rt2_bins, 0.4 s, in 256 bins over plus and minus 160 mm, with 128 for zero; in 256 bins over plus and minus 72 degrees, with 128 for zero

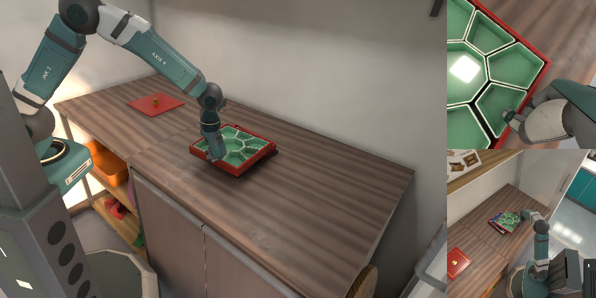R 266 -435 85, 32 51 -80, -42 -68 -60, 0, tips 41 54 116, 20 49 121, 5 40 64. Base. Camera -480 -671 640, 81 20 -56, 24 -97 1

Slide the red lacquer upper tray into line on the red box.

0 137 120 128 128 129 130 255 128 128 128 129 124 127 128 128 128 128 128 128
